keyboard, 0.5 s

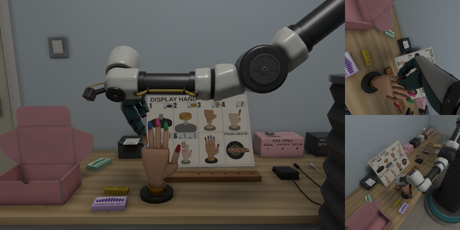R -95 183 739, 39 91 13, -41 4 91, 6, tips 15 36 125, 23 55 125, 7 60 126, -9 40 64, -22 39 58. Base. Camera 387, 0 18 98, 100 2 0

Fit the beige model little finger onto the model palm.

> d1 f3 x6
